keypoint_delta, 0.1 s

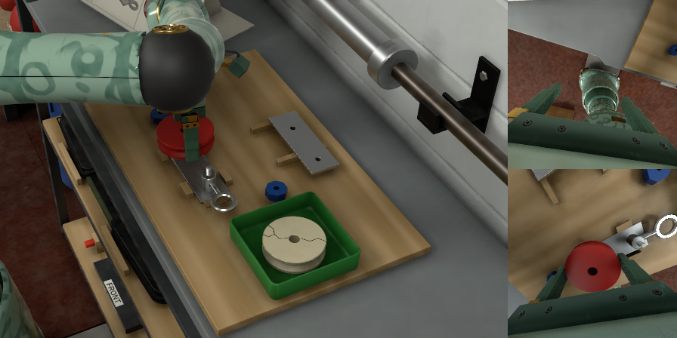R -92 846 1021, 2 100 3, 21 3 -98, 90. L -378 708 1253, 0 100 0, 50 0 -86, 110. Camera 909, 1 67 74, 100 -2 0

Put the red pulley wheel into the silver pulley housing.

R500503500501501489497500509 L500500500
